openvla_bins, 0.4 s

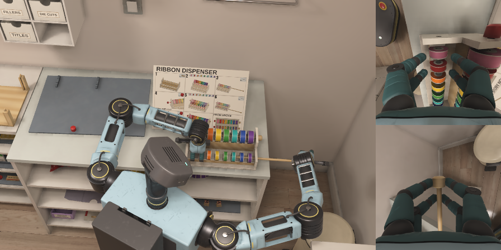R 509 157 1826, 31 8 95, -9 99 -5, 18, tips 18 -16 131, 19 18 133, -19 10 131, -19 -8 131. L 41 114 1810, 0 42 91, 7 -91 42, 45, tips 19 31 131, 19 -30 131, -19 -31 131, -19 30 131. Base. Camera 1544, 2 -63 -77

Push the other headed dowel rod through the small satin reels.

87 126 129 128 128 128 8 128 128 128 128 128 128 128 128 128 128 128 128 128 132 138 128 128 128 103 128 128 128 128 128 128 128 128 128 128 128 128 128 128 128
